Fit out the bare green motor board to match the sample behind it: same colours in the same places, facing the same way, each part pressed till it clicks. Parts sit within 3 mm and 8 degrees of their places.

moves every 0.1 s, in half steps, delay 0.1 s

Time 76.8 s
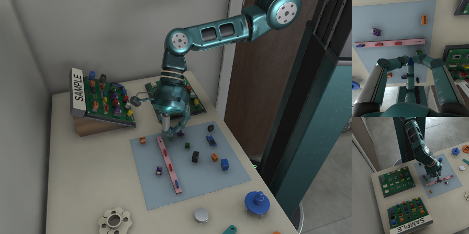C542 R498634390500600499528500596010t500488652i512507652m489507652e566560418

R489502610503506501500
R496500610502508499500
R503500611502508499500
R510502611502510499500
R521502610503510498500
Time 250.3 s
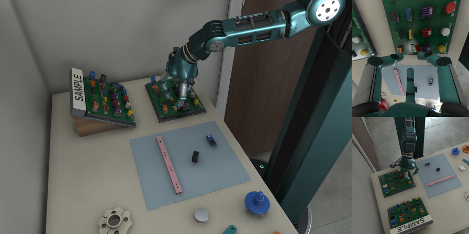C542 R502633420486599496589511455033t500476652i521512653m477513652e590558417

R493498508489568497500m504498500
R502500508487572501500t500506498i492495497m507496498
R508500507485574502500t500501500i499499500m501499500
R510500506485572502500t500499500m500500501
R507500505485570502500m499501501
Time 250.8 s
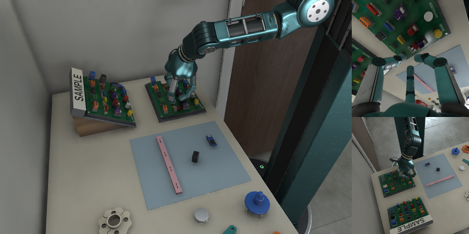C542 R503633422483598494550503414025t500479652i518510652m481511652e585559418

R503504505484568500500
R503508505484564500500
R503518505487550498500
R502524503492532498500
R501520502496516498500
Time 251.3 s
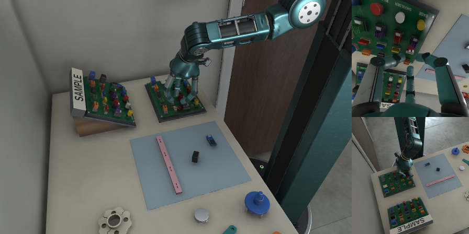C542 R504636423479597491504492400027t500478652i519511653m481511652e580560418

R500510500
hold
hold
hold
R499510498
R499518498501500502500
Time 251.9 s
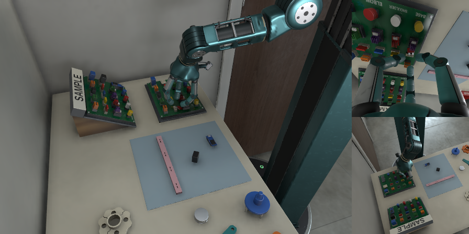C542 R504638423480598492502492400027t500478652i519511653m481511652e578560417

R497522499
R500522500
R500520500
R500516500
R498510501
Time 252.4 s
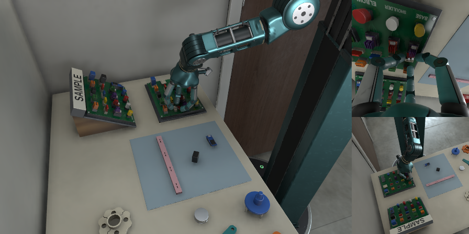C542 R504643423479597492502492400027t500478652i519511653m481511652e577560417

R500508500
R500506500
hold
Ri502501501
Rt500502500i499500501m502499500
Rt500504500i497499501m504498500
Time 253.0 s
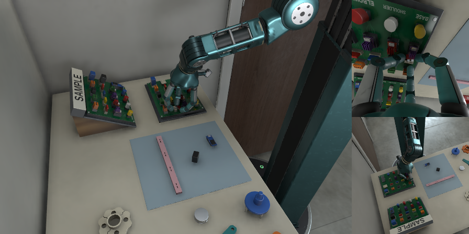C542 R504644423479597492502492400026t500478652i518510652m481511652e576560417

hold
Rt500502499i498499499m504498498
Rt500505498i494497497m507496497
Rt500506497i492495496m508495496
hold
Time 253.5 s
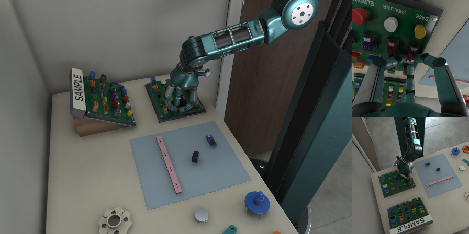C542 R504644423479597492502492400017t500481652i515509651m488507651e576560417

Rt500507498i492495497
Rm502499499
Ri492495496
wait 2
R502500499
R502498499
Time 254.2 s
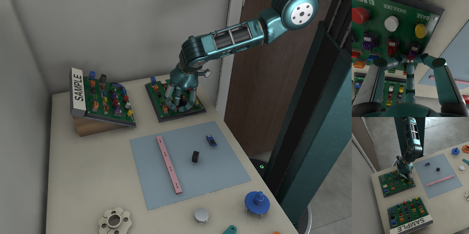C542 R503644423479597492502492400015t500482652i515508651m490506650e576560417

R502494499t500505497i494495497m501500500
R501490502t500504498i496496498m499500501
R501486502i496496498m499500500
R498484501m501499499
R499480498i500500501m501500500
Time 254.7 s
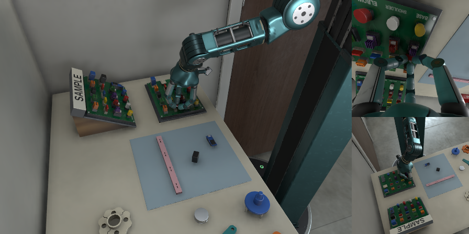C542 R504642423479597492502492400011t500484651i511506650m490506650e577560417

R500476500i501500501m499500501
R500474500
R502474499t500501500i499499500
R502482499
hold
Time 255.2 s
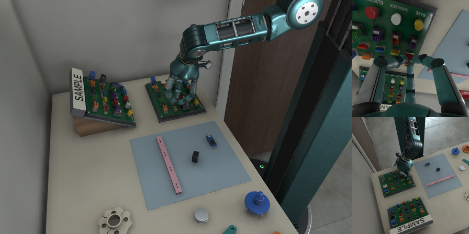C542 R504636423479597492502492400012t500484651i512507651m489506651e579560418

Rt500502500m501500500
hold
Ri500499500
Rm499500501
R500498496500496500500t500501500i501500500
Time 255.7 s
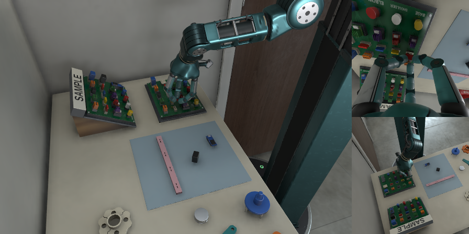C542 R504636423479597492502492400011t500484652i512507651m489506651e579560418

R498490471504482502500m498501501
R497482442507464505500
R496486417511448507500i501500501
R498494400511438507500
R499500393514434508500
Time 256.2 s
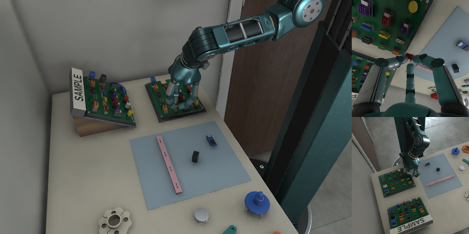C542 R503633407477597492535500406013t500485652i514508652m488507652e581559421

R499500390514434508500
R502500391514434508500t500499500i501500499m498501500
R503500392512436509500
R505500391512438509500
R505502391511442507500t500498501i501501501m498501501
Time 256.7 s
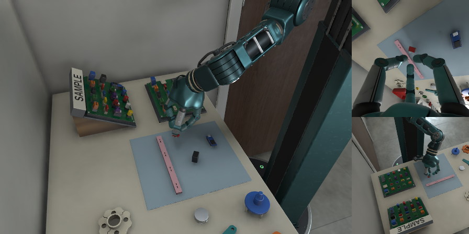C542 R504633380475596491579515441016t500484652i514508652m486508652e575560421

R505502391513444506500
R507506395513446506500t500499500
R507524406510454506500
R506544425507464505500
R505552456504478502500
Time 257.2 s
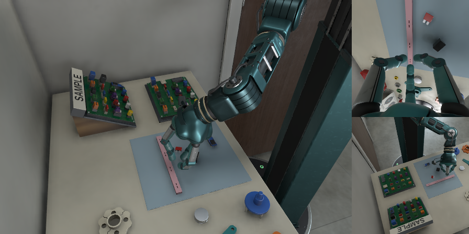C542 R505638355473596490595525481018t500483652i515509653m485509653e567560410

R503550480501490502500
R500532496
R500514500
hold
R501502502
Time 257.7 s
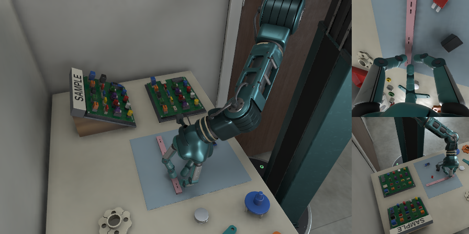C542 R506645352473596490596526485018t500483652i515509653m485509653e565559405

hold
hold
R498476513500502496500t500497500i502501500m498501500
R498454529501508490500t500492500i507504500m493504500
R496454558503516480500t500491500i508504500m492504500
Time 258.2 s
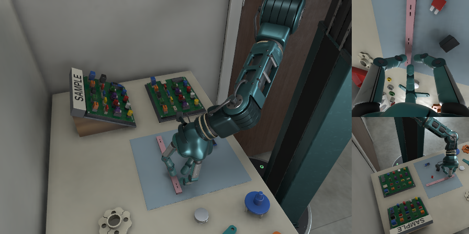C542 R506640355476597491596523483023t500479652i517510653m483510653e566560409

R496472578506524474500t500494500
R495490588507528471500
R495500581507528473500
R495510560506522478500
R497516539505516485500
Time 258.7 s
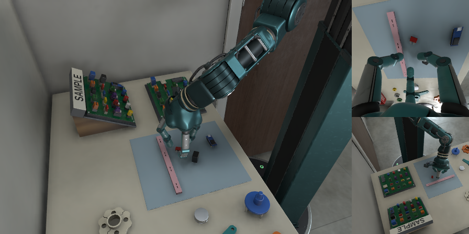C542 R505638374497600498593502463036t500473652i523513653m477513653e568560413

R499514519505508493500
R499508507
hold
hold
hold
R499488505500518500500i499499499m501499499
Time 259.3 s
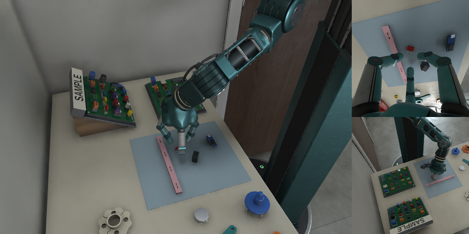C542 R505640377500600500592500460036t500473652i523513653m477513653e566560412

R497478511500534500500t500504499i494497498m506497498
R496490514501538502500t500502500i498499500m502499500
R497510511501530502500t500501500i499499500m501499500
R499516505500518500500t500504499i495497498m505497498
Rt500501500i499500500m501500500
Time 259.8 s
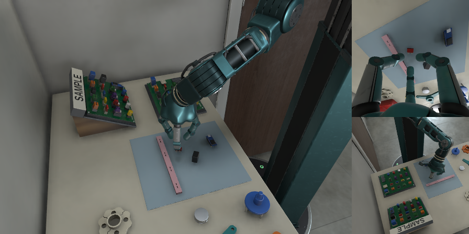C542 R504639379499600500579501439030t500476652i520512652m480512652e564560410

R501504502t500503499i496498499m504498499
Rt500499501i502501502m498501502
Rt500502500i498499500m502499500
Rt500499501i502501501m498501501
R500502500
R499514498
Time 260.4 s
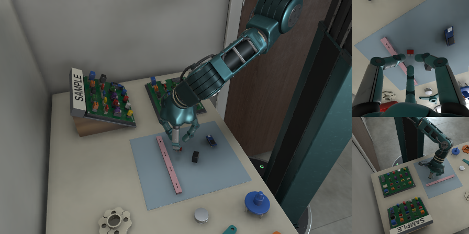C542 R504640379500600500578500438025t500478652i518510652m482510652e564560410

R499526498
R500528500
R500524500
R500522500
R500518500
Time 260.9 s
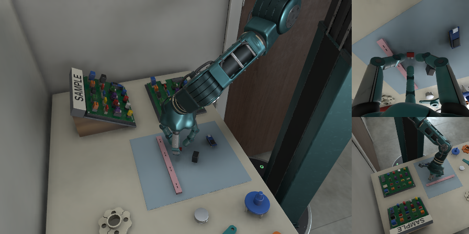C542 R504646379500600500578500438028t500477652i519511652m481511652e562559408

R500514500
R500512500
R500510500
R500506500
Ri501500500
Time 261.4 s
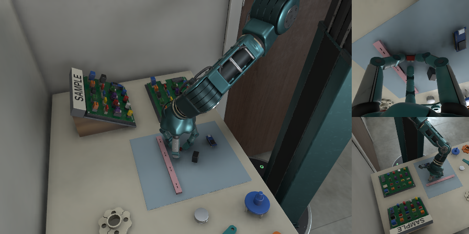C542 R504648379500600500578500438027t500478652i519511652m481511652e561559407

R500506500m499501500
Rt500502500i498499500m502499500
Rt500504500i497498500m503498500
hold
Rt500505500i496498500m504498500
Rt500505500i496498500m504498500
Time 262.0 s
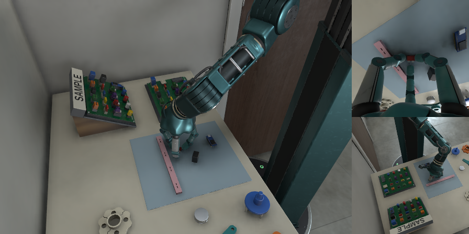C542 R504648379499600500578501438022t500480653i517510652m484509652e561559407

Rt500505500i496498500m504498500
Rt500502499i499499499m501499499
Rt500506497i495497497m505497497
Rt500507497i494497497m505497497
hold
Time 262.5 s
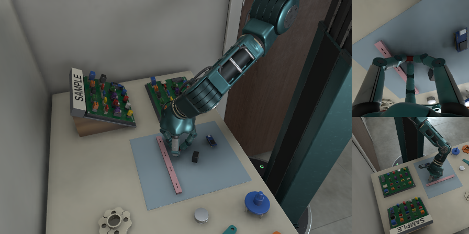C542 R504648379499600500578501438014t500482652i513508651m490506650e561559407

hold
Ri497498499
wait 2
R503502498
R504498500
R503494501
R503492501t500504499i495497498m502499500
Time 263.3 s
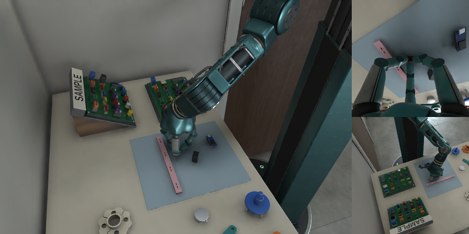C542 R504648379500600500578500438008t500487651i512507651m491505649e561559408

R500488500t500503499i495497497m503498499
R500484500t500503499i495497498m503498499
R500480500t500497502i504502503m495503503
R500476500t500498501i502501501m498501501
R500472500t500497502i504502503m495503503
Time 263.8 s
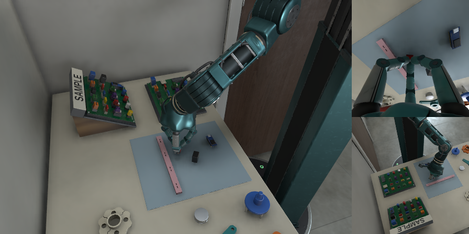C542 R504643379500600500578500438007t500487651i510506651m491505651e563559409

R501472502
R500482500
hold
hold
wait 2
Rt500498500i502501500m498501500
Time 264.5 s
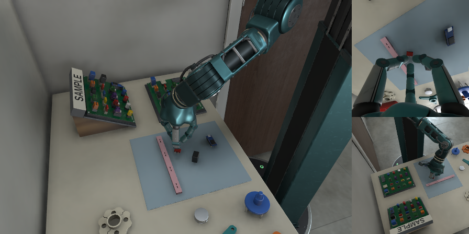C542 R504640379500600500578500438012t500486652i512507653m488507652e564560410

Rt500492500i507504500m493504500
Rt500492500i507504500m493504500
Rt500494500
hold
hold
hold
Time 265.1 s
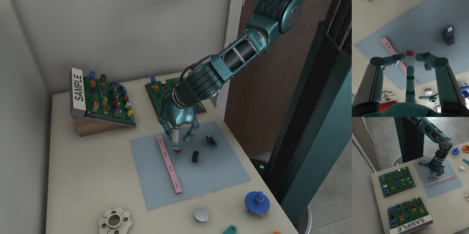C542 R504640379500600500578500438028t500477652i519511653m481511652e564560410

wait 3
R496516493500510500500
R494530485500518500500
R494532485500514500500
R496526493
R500520500
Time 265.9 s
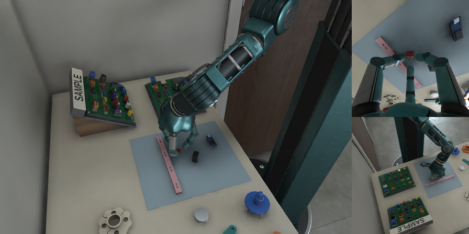C542 R503646377500600500573500431028t500477652i519511653m481511652e559559406

R501516502500500500500
R501514502
R500510500
R499508498
hold
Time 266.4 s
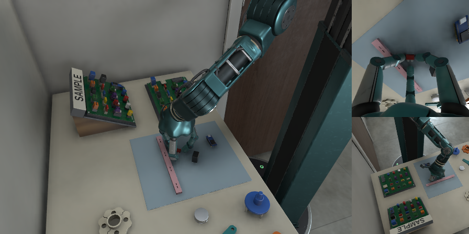C542 R503648377500600500573500431028t500477652i520511652m481511652e558558404

R500506500
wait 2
R500504500
R500502500t500502500i498499500m502499500
Rt500504500i496498500m504498500
Rt500504500
Rt500504500i495497500m504498500
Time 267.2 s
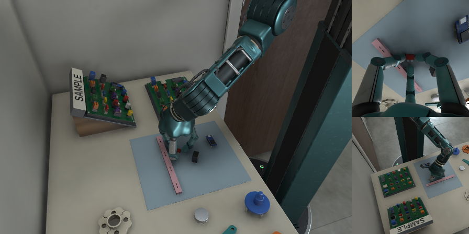C542 R504648377500600500573500431025t500480652i519511653m482510652e558558404

Rt500504500m504498500
Rt500504500i495497500
Rt500501500i497498499m501499500
Rt500503499i493496497m504498498
hold
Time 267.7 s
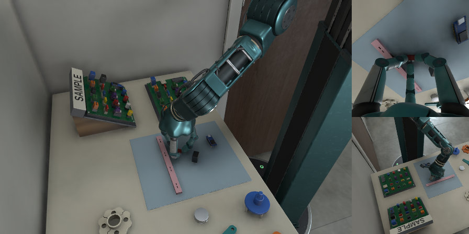C542 R504648377500600500573500431018t500484652i518510653m487508652e558558404

hold
Rm502499499
hold
hold
Rt500502499
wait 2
R497502499i496497499
Rt500501500i496498499m499500501
R497498499i497498499
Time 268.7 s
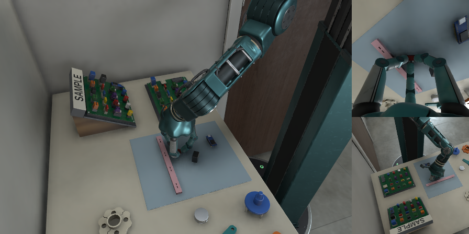C542 R504648377500600500573500431013t500486652i516509653m490506650e558558404

R497496499m499501501
R500492500
R500490500i497499499
R500486500
R501486502
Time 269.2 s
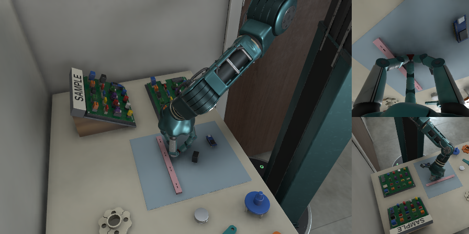C542 R503647377500600500573500431010t500486652i513507651m489506651e559559405

R501486502i501501500
R500488500t500499500i500500501m498501501
hold
Rt500499501
hold
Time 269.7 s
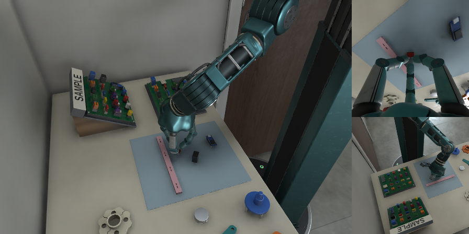C542 R503644377500600500573500431012t500485652i513507652m488507652e560559406

hold
hold
R500486500t500497499i503501500m497502500
R500474500
R500468500t500492500i507504500m493504500
R501472502t500497500i503502500m497502500
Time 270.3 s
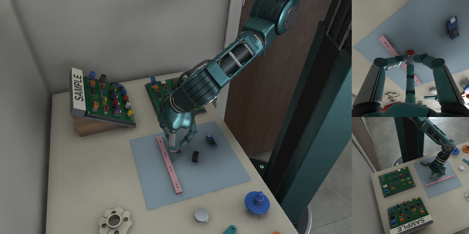C542 R503640377500600500573500431020t500481652i515509652m484509652e561559407

R500482500t500494500i506504500m494504500
Rt500490500i509505500m491505500
Ri509505500
R500500500
hold
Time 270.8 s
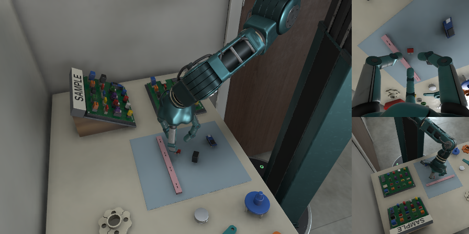C542 R503637377500600500573500431043t500470652i526515652m474515652e562559408

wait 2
Rm499501500
Rt500492503i507504503m493504503
Rt500476505i522512505m478513505
Rt500458502i535520502m465520502
Rt500460498i538522497m462522497
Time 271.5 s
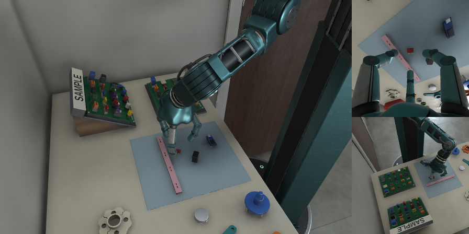C542 R503637377500600500573500431091t500445657i546527657m454527657e562559408

Rt500471495m473516495
Rt500486496i514508496
Rt500494498
hold
hold
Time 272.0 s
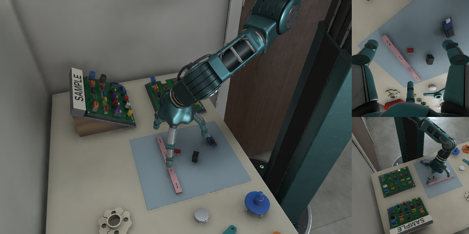C542 R503637377500600500573500431148t500416652i572542652m427542652e562559408

hold
Rt500506500i497498500m503498500
Rt500512500i492496500m508496500
Rt500513500i489494500m511494500
Rt500510500i490494500m510494500
Rt500506500i490494500m510494500
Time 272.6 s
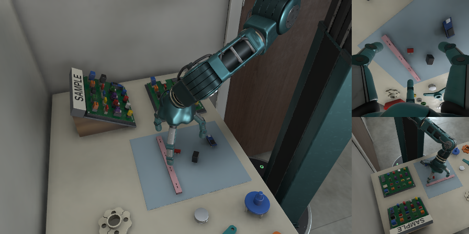C542 R503637377500600500573500431125t500430652i562536653m438536653e562559408

Rt500504500i490494500m510494500
Rt500504500i490494500m510494500
Rt500506500i490494500m510494500
Rt500508500i490494500m510494500
Rt500508500i490494500m510494500
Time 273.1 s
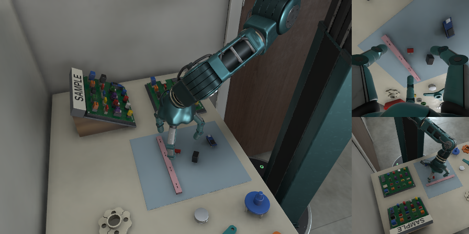C542 R503637377500600500573500431096t500438653i547527653m453527652e562559408

Rt500509500i490494497m510494497
Rt500509500i490494492m510494493
Rt500509500i490494488m510494489
Rt500510499i489494487m511494487
Rt500512492i490494491m510494490
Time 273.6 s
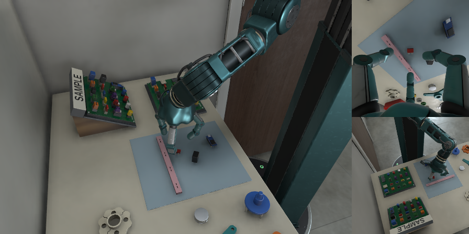C542 R503637377500600500573500431061t500453652i530517641m470517641e562559408

Rt500512489i491495496m509495495
Rt500512486m506496499
Rt500511491
Rt500509495i498499500m502499500
Rt500506499
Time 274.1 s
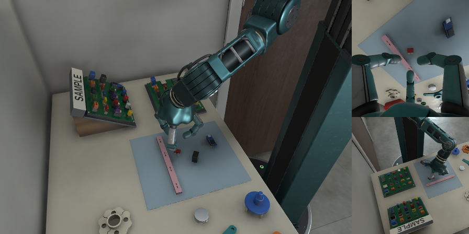C542 R503637377500600500573500431034t500472637i521512637m479512637e562559408

Rt500501501
Rt500497501i494496496m507496496
Rt500503500i500500499m501500500
Rt500504499i501501501
Rt500504499i503502502
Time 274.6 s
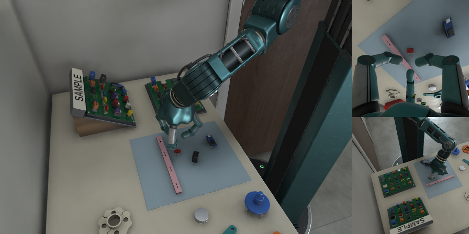C542 R503637377500600500573500431029t500475637i519511635m481511636e562559408

hold
hold
R500518504500494500500
R502534508500490500500
R502546508500492500500
R502546503500496500500
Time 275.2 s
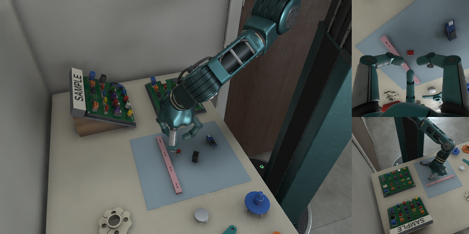C542 R504642378500600500576500435030t500477637i520512636m480511637e562559408

R500540500
R500530500
R500520500
R500514500
R500512500
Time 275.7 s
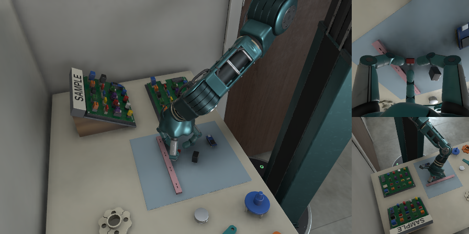C542 R504650378500600500576500435030t500477637i520512636m480511637e559558405

R500510500
hold
hold
hold
R500502500
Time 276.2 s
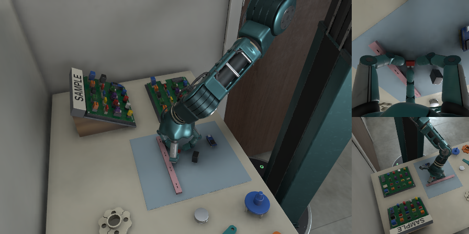C542 R504652378500600500576500435030t500477637i520512636m480511637e558558404

R500504500
R500506500
R500506500
hold
hold
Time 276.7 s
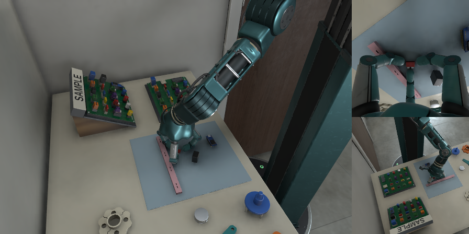C542 R504653378500600500576500435030t500477636i520512636m480511636e557558404

hold
R501500497m499501500
R500498496
R500500496
R499502498
hold
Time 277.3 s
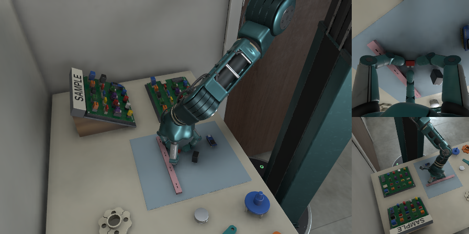C542 R504653378500600500576500435030t500477636i520512636m479512637e557558404

Rt500499500
hold
Rt500505500i496498500m504497500
hold
Ri496497500m504497500
Rt500504500i496497500m504497500
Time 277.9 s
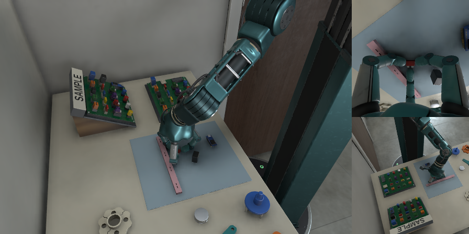C542 R504653378500600500576500435022t500481636i517510636m483510636e557558403

Ri496497500m504497500
Rt500498500i500500499m504497500
Rm504497500
Rm504497500
Rt500501500i499499500m501500500
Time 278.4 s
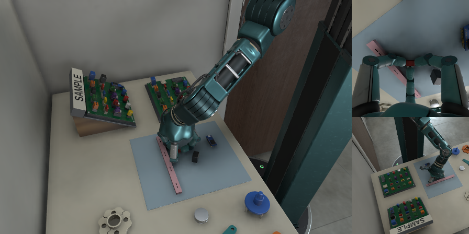C542 R504653377500600500576500435018t500480636i517510636m488507637e557558403

Rt500504498i496498498m502499497
Ri495497498m503498497
Rt500503499i497498499m501499499
hold
hold
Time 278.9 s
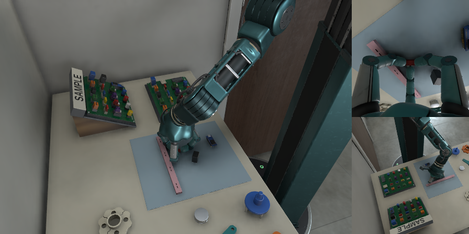C542 R504653378500600500576500435017t500481636i516509636m490506635e557558403

Ri497498498
hold
Rt500503498i496497497m501499499
Ri495497497
Rt500504498
R500498500t500503498i496498497
R500494500i495497497
R500488500i496497497
R500484500t500503499i496498498
R499480498
